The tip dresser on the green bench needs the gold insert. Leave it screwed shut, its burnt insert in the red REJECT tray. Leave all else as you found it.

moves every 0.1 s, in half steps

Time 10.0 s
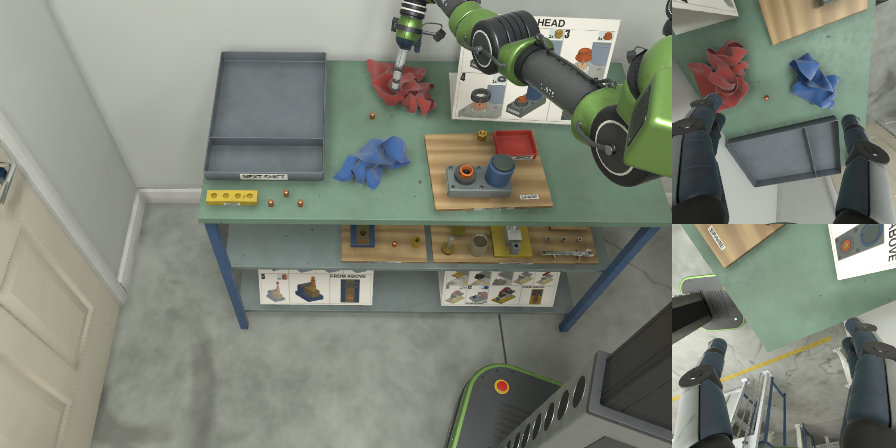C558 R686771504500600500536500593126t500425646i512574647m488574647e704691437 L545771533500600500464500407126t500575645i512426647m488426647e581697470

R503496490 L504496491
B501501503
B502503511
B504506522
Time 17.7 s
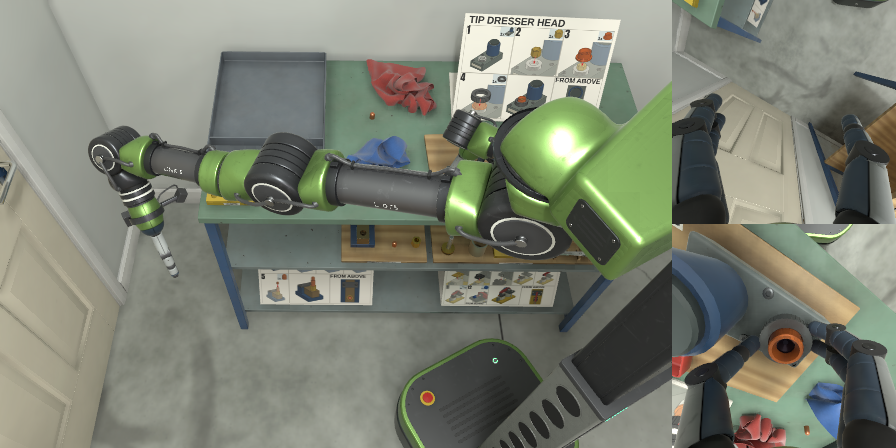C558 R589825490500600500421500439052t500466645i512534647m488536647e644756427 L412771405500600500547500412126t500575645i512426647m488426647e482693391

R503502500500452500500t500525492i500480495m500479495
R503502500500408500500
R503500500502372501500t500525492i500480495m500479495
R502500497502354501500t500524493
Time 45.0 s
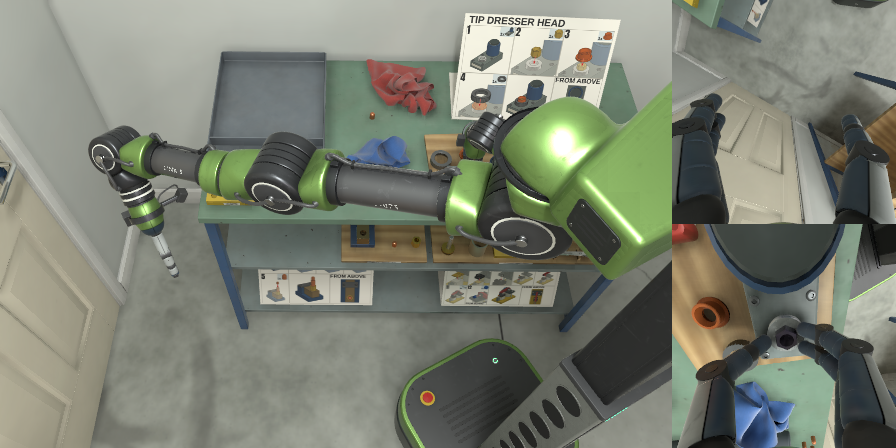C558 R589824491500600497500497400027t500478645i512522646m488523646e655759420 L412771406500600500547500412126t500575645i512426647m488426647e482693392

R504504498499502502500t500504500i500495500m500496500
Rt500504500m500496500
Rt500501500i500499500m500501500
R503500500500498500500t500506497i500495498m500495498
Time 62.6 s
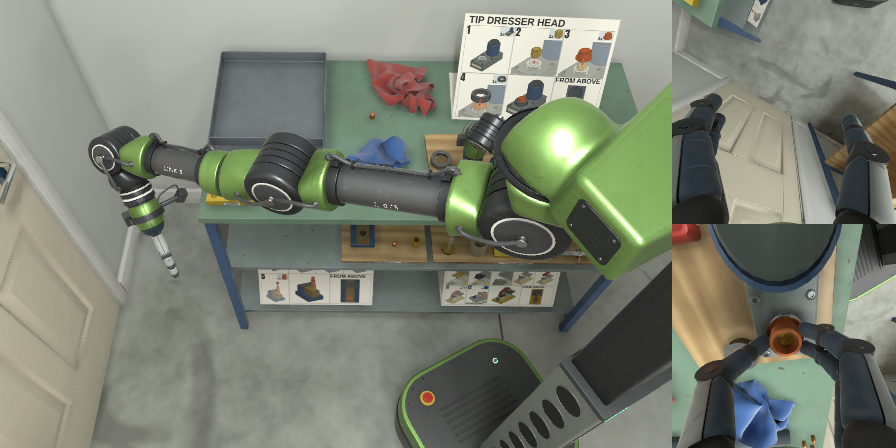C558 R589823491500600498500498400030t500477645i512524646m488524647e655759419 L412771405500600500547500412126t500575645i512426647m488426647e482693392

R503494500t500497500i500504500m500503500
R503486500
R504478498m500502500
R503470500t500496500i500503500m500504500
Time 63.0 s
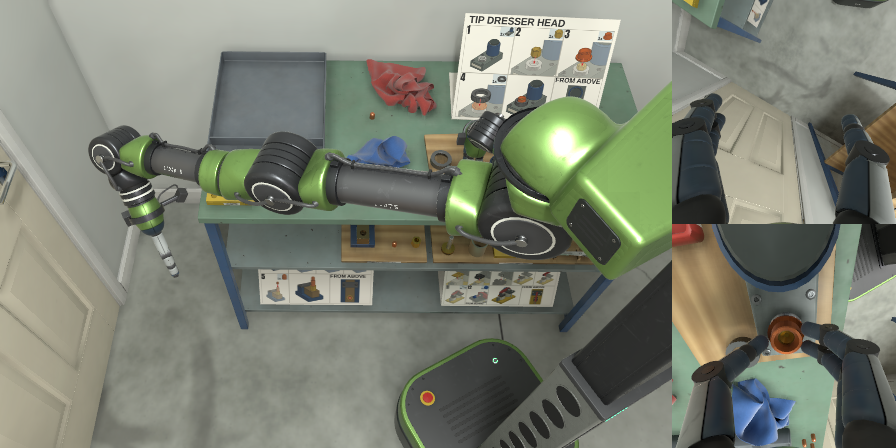C558 R589821491500600498500498400036t500474645i512527646m488527647e656759419 L412771406500600500547500412126t500575645i512426647m488426647e482693392

R497460508500504500500t500487500i500511500m500512500
R488454521500512500500t500484500i500514500m500514500
R474464543500524500500
R460484562502534501500t500493500
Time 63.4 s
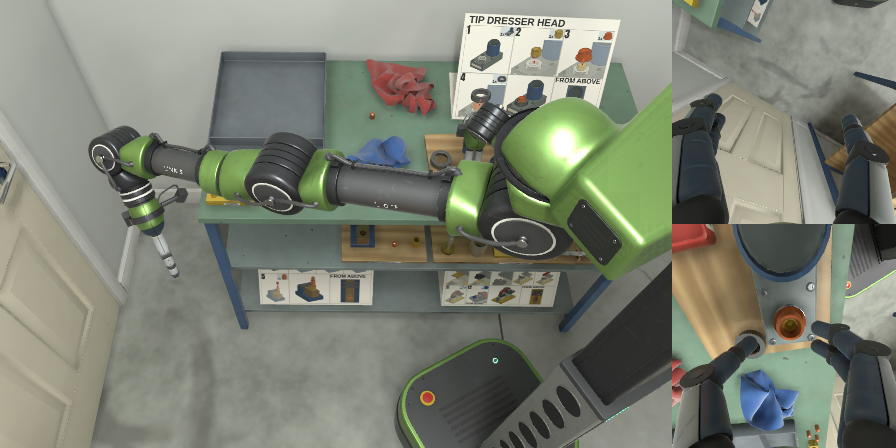C558 R587815494500600498495498400062t500460645i512539646m488539647e653758421 L412771405500600500547500412126t500575645i512426647m488426647e482693392

R452510577502542501500i500503500m500503500
R448534579503546500500
R456554572503546500500
R463566557503544500500
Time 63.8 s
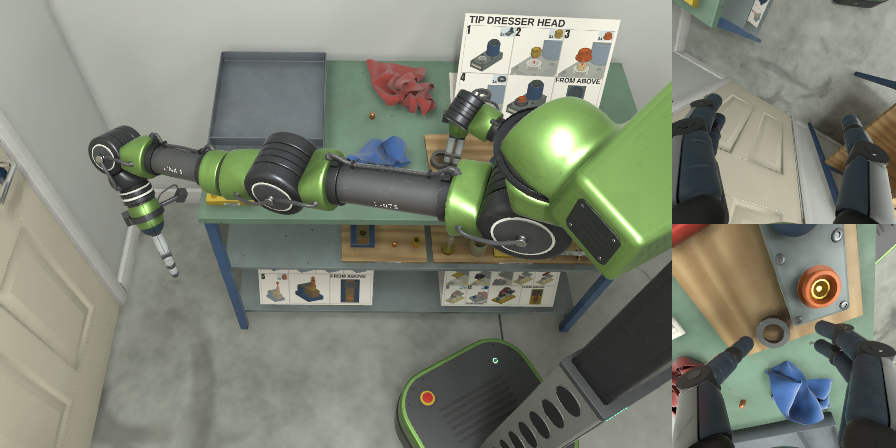C558 R580818504500600499475499403067t500457645i512542646m488542647e640754433 L412771406500600500547500412126t500575645i512426647m488426647e482693392

R478566538503534500500
R486558522502524501500
R496540509502514501500
hold
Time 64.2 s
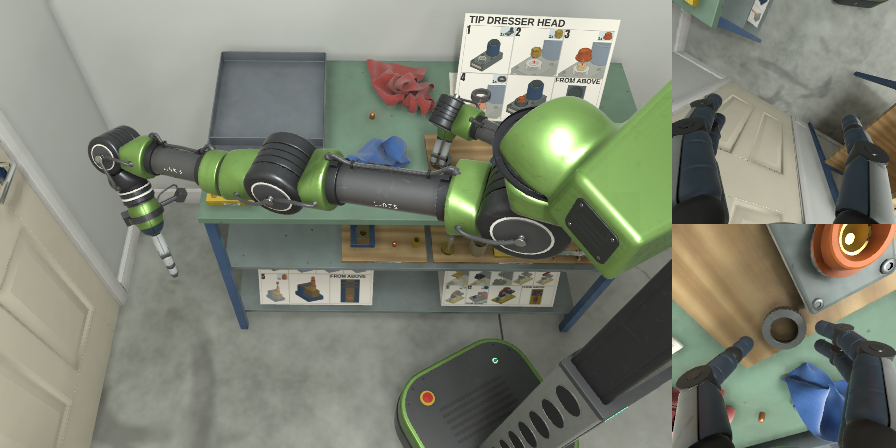C558 R576828511500600500458500409068t500457645i512542646m488542647e632749440 L411771406500600500547500412126t500575645i512426647m488426647e482693391

hold
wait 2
R503498500500500500500
R503500500
R503506500
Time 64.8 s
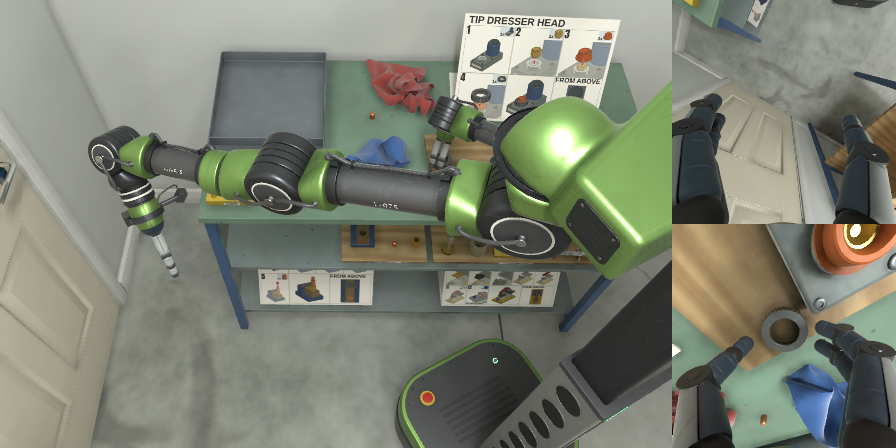C558 R576830511500600500456500410068t500457645i512542646m488542647e631749440 L412771406500600500547500412126t500575645i512426647m488426647e482693391

R503516500
R503524500
R504528498t500503500i500497500m500497500
R503522500t500506500i500496500m500496500
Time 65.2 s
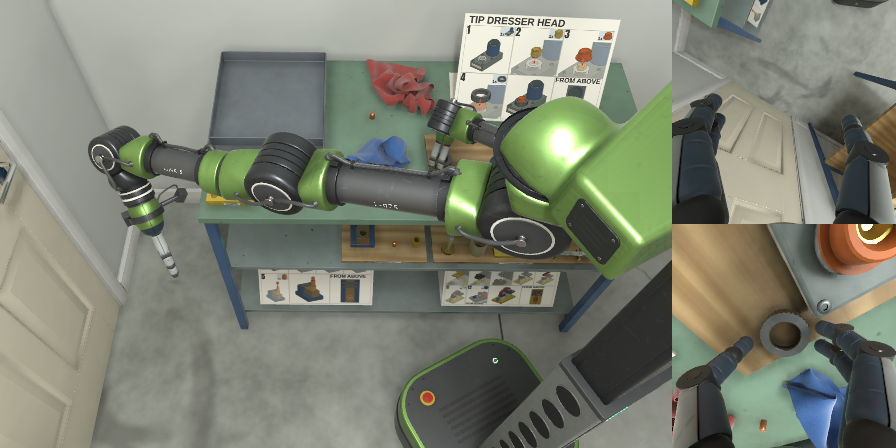C558 R576833511500600500456500410067t500457645i512541646m488541647e630748441 L412771406500600500547500412126t500575645i512426647m488426647e482693391

R503516500t500503500i500497500m500497500
R503510500500502500500t500505500i500495500m500495500
Rt500505500i500495500m500495500
Ri500495500m500495500
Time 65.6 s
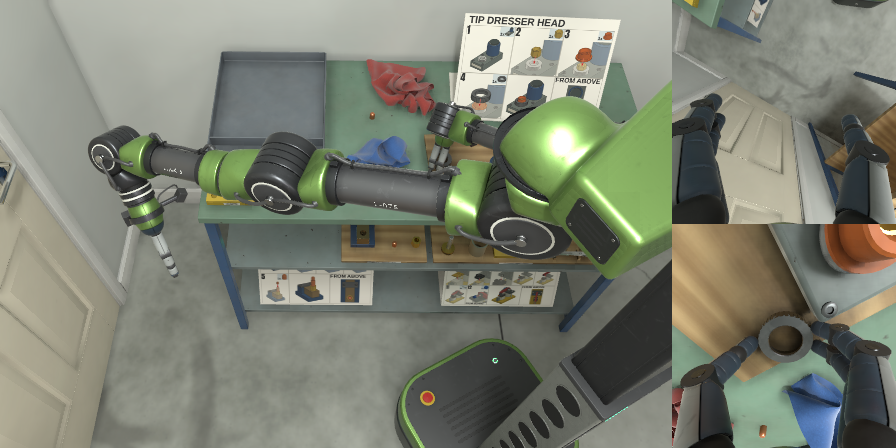C558 R576836511500600500456500410056t500463645i512536646m488536647e629747442 L412771406500600500547500412126t500575645i512426647m488426647e482693391

Rt500505500i500495500m500495500
Rt500505500
R503498500500498500500t500514497i500489498m500489498
R503494500t500523493i500482496m500482496
R504490498t500524493i500481496m500481496
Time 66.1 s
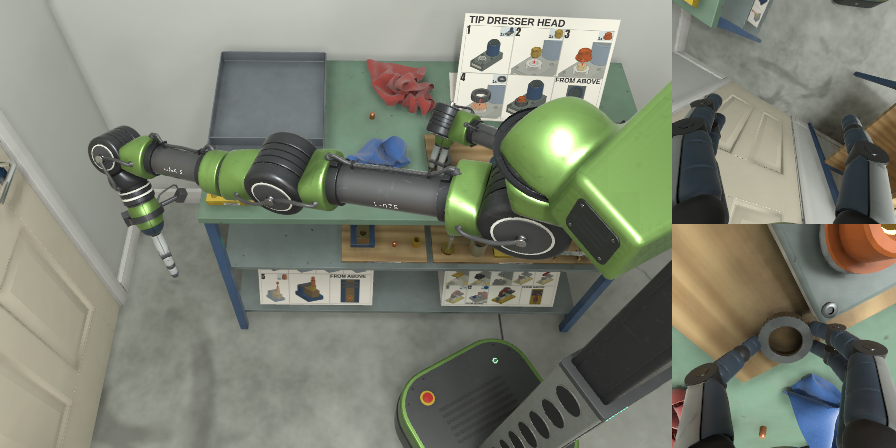C558 R576836511500600500456500410049t500467645i512534646m488534647e629747442 L412771406500600500547500412126t500575645i512426647m488426647e482693391

R504484498i500480495m500480495
R504474498t500521495i500481496m500481496
R505454496t500520495m500482496
R504434495500498500500t500519495i500482496
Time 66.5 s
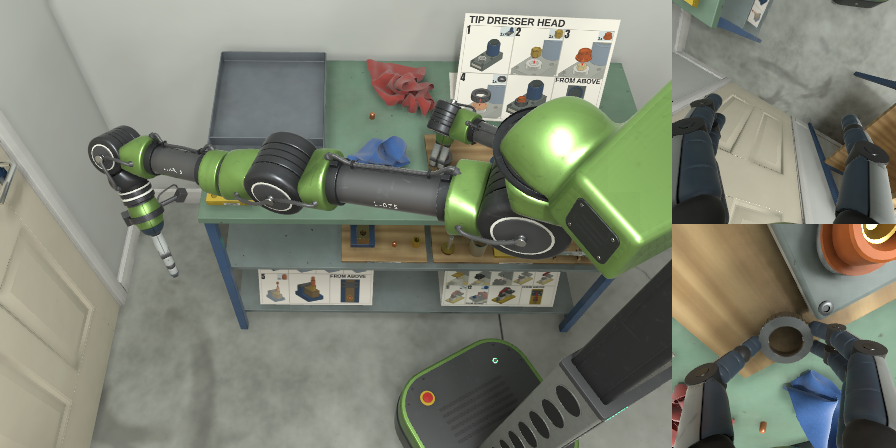C558 R576832511500600500456500410049t500468645i512534646m488534647e631748441 L412771406500600500547500412126t500575645i512426647m488426647e482693391

R506424492500484500500i500483496m500483496
R508426489500468500500t500518496i500483497
R514432483500456500500i500484497m500484497
R518438478500450500500
